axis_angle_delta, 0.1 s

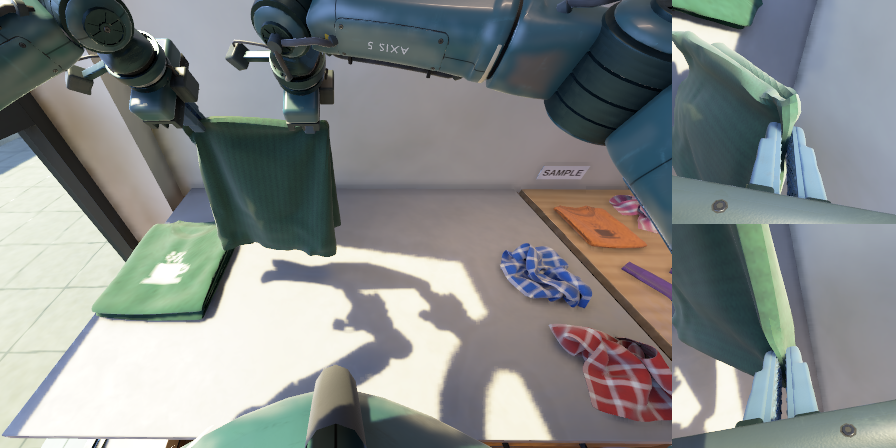R 585 47 1232, 64 0 -77, 77 0 64, 6. L 586 251 1234, 63 -1 -77, 77 1 63, 7. Base. Head 0 41. Camera 114 0 1403, 75 0 -66, 0 -100 0

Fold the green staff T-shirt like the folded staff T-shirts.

right position: 0.0 0.0 0.0; rotation: -0.80 -0.52 0.29 0.1; gripper: 0.4
left position: 0.0 0.0 0.0; rotation: -0.50 -0.60 0.62 0.2; gripper: 0.5
base: 0.0 0.0 0.0
head: 0.0 0.1
